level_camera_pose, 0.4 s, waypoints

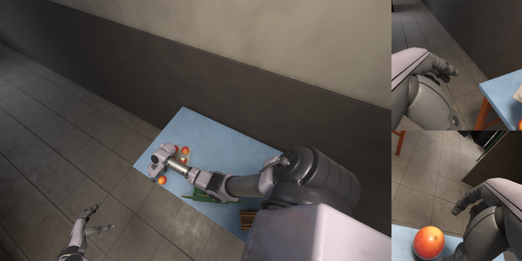R -221 872 216, 0 100 0, -78 0 -63, 45, tips 15 6 125, 24 87 126, 5 44 74, -11 40 66, -27 38 60. L -378 682 5, 36 81 46, 79 -1 -61, 96, tips 15 12 123, 26 -105 124, 5 -106 125, -16 -106 122, -40 -102 103. Base. Head -60 58. Camera 980, 0 85 52, 100 0 0
R445718304500600500422500437045t500500500i500500500m500500500r500500500l500500500 L405671251536581546579499439096t500500500i500500500m500500500r500500500l500500500 B500500500 E500500

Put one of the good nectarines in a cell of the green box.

R444718303500600500423500436046m500500501r500500501 L406670251537581546579499439096
